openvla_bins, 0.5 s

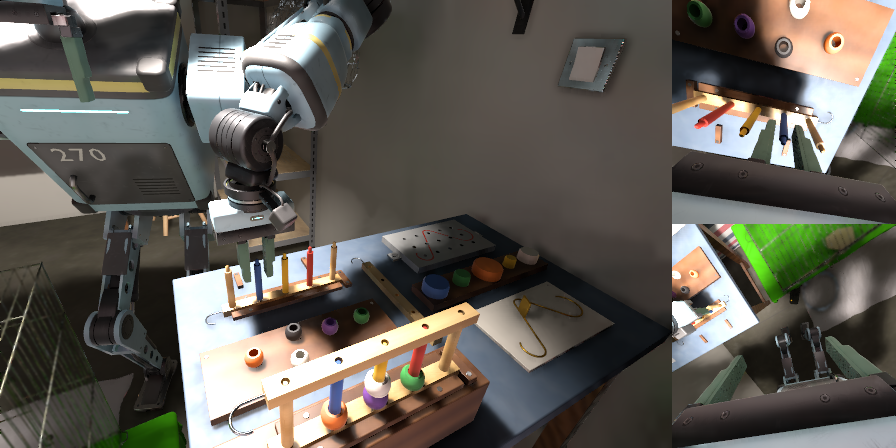R -384 -169 411, -5 87 48, -98 4 -19, 110. L -125 74 518, -5 87 48, -89 18 -42, 24. Base. Camera 1153, 5 -87 -48

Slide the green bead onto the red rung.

128 128 128 128 128 128 255 131 123 119 128 128 128 79 128 128 128
